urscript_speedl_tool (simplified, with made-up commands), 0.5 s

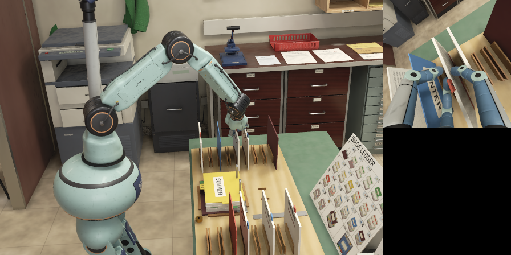R 144 901 1818, -1 77 64, 52 55 -65, 18, tips 0 -18 146, 14 8 145, -14 8 145. Base. Camera 1058, -2 44 90, 100 5 0

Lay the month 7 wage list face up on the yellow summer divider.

speedl(in_tool([-0.003, 0.006, 0.008, 0.00, 0.00, 0.00]), a=5)
rq_move(216)
set_thumb([0.000, -0.002, 0.005])
set_index([0.016, 0.010, 0.009])
set_middle([-0.016, 0.009, 0.007])
set_base([0.000, 0.000, 0.000])
